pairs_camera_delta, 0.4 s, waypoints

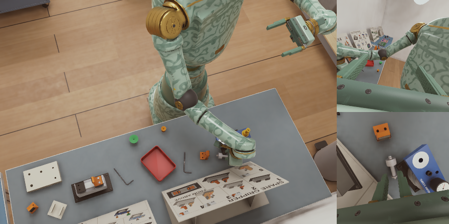R 257 186 1410, -12 26 96, 6 -96 26, 21. L 406 -267 1217, -93 36 -13, -38 -89 26, 110. Base. Camera 2288, 5 -39 -92

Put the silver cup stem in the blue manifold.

R: position x=-3 y=+9 z=+37 rotation rx=-0.1 ry=+0.2 rz=+0.0 | L: position x=+0 y=+0 z=+0 | base forward=+0 left=+0 turn_left=+0.0
